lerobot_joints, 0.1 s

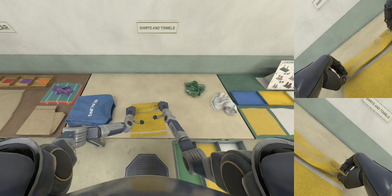R joints 2 13 -16 46 31 4 -25, 578 -122 831, 41 7 -91, 90 14 42, 3, tips 19 41 122, 21 60 126, 4 59 125, -12 52 122, -27 55 110. L joints 35 36 -120 56 -46 -45 126, 529 118 830, 42 -1 -91, -91 2 -42, 0, tips 11 -43 122, 21 -55 125, 4 -57 126, -13 -51 122, -28 -53 109. Torso joints 787. Base. Head 0 54. Camera 106 0 1638, 58 0 -81, 0 -100 0
{"right_j1.pos": 2.4, "right_j2.pos": 13.1, "right_j3.pos": -15.7, "right_j4.pos": 45.9, "right_j5.pos": 30.6, "right_j6.pos": 3.7, "right_j7.pos": -25.5, "right_grip.pos": 3, "right_thumb_x.pos": 19.4, "right_thumb_y.pos": 41.4, "right_thumb_z.pos": 122.3, "right_index_x.pos": 20.6, "right_index_y.pos": 59.7, "right_index_z.pos": 126.2, "right_middle_x.pos": 3.6, "right_middle_y.pos": 58.5, "right_middle_z.pos": 125.1, "right_ring_x.pos": -12.1, "right_ring_y.pos": 52.3, "right_ring_z.pos": 121.5, "right_little_x.pos": -27.2, "right_little_y.pos": 54.7, "right_little_z.pos": 109.6, "left_j1.pos": 34.8, "left_j2.pos": 36.3, "left_j3.pos": -120.2, "left_j4.pos": 55.9, "left_j5.pos": -46.1, "left_j6.pos": -45.5, "left_j7.pos": 125.9, "left_grip.pos": 0, "left_thumb_x.pos": 11.1, "left_thumb_y.pos": -42.5, "left_thumb_z.pos": 122.3, "left_index_x.pos": 20.9, "left_index_y.pos": -55.1, "left_index_z.pos": 124.5, "left_middle_x.pos": 4.0, "left_middle_y.pos": -57.4, "left_middle_z.pos": 126.1, "left_ring_x.pos": -12.5, "left_ring_y.pos": -50.7, "left_ring_z.pos": 121.7, "left_little_x.pos": -27.6, "left_little_y.pos": -52.7, "left_little_z.pos": 109.2, "t1.pos": 787.4, "forward.pos": 0.0, "left.pos": 0.0, "turn_left.pos": 0.0, "pan.pos": 0.0, "tilt.pos": 54.4}

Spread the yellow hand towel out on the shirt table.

{"right_j1.pos": 2.5, "right_j2.pos": 13.2, "right_j3.pos": -15.9, "right_j4.pos": 45.9, "right_j5.pos": 30.5, "right_j6.pos": 3.7, "right_j7.pos": -25.3, "right_grip.pos": 0, "right_thumb_x.pos": 17.2, "right_thumb_y.pos": 52.1, "right_thumb_z.pos": 118.1, "right_index_x.pos": 20.5, "right_index_y.pos": 47.8, "right_index_z.pos": 121.6, "right_middle_x.pos": 4.2, "right_middle_y.pos": 55.3, "right_middle_z.pos": 123.6, "right_ring_x.pos": -12.1, "right_ring_y.pos": 52.7, "right_ring_z.pos": 121.6, "right_little_x.pos": -27.1, "right_little_y.pos": 54.7, "right_little_z.pos": 109.6, "left_j1.pos": 34.8, "left_j2.pos": 36.3, "left_j3.pos": -120.1, "left_j4.pos": 55.9, "left_j5.pos": -46.0, "left_j6.pos": -45.4, "left_j7.pos": 125.8, "left_grip.pos": 0, "left_thumb_x.pos": 16.9, "left_thumb_y.pos": -54.0, "left_thumb_z.pos": 117.7, "left_index_x.pos": 20.3, "left_index_y.pos": -48.1, "left_index_z.pos": 121.7, "left_middle_x.pos": 3.8, "left_middle_y.pos": -50.8, "left_middle_z.pos": 123.0, "left_ring_x.pos": -12.5, "left_ring_y.pos": -50.7, "left_ring_z.pos": 121.7, "left_little_x.pos": -27.5, "left_little_y.pos": -52.7, "left_little_z.pos": 109.2, "t1.pos": 787.4, "forward.pos": -0.1, "left.pos": 0.0, "turn_left.pos": 0.0, "pan.pos": 0.1, "tilt.pos": 54.4}
